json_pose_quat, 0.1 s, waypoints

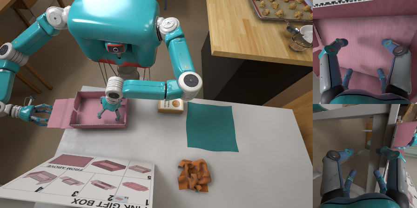R 478 -298 716, -14 89 -44, 65 41 63, 70, tips 0 -41 123, 42 0 123, 0 42 123, -42 0 123. L 429 24 788, 5 -31 -95, -80 55 -23, 100, tips 0 57 123, 57 0 123, 0 -57 123, -57 0 123. Base. Camera 726 267 1488, -47 -1 -88, -12 99 5
{"right": {"position": [0.478, -0.298, 0.716], "rotation": [0.241, -0.264, -0.805, -0.473], "gripper": 0.070, "thumb": [0.000, -0.041, 0.123], "index": [0.042, 0.000, 0.123], "middle": [0.000, 0.042, 0.123], "ring": [-0.042, 0.000, 0.123]}, "left": {"position": [0.429, 0.024, 0.788], "rotation": [0.048, 0.446, -0.880, 0.154], "gripper": 0.100, "thumb": [0.000, 0.057, 0.123], "index": [0.057, 0.000, 0.123], "middle": [0.000, -0.057, 0.123], "ring": [-0.057, 0.000, 0.123]}, "base": [0.000, 0.000, 0.000]}

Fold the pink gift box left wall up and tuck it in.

{"right": {"position": [0.477, -0.288, 0.716], "rotation": [0.239, -0.264, -0.808, -0.469]}, "left": {"position": [0.429, 0.025, 0.779], "rotation": [0.050, 0.440, -0.882, 0.162], "thumb": [0.000, 0.057, 0.124], "ring": [-0.058, 0.000, 0.123]}}
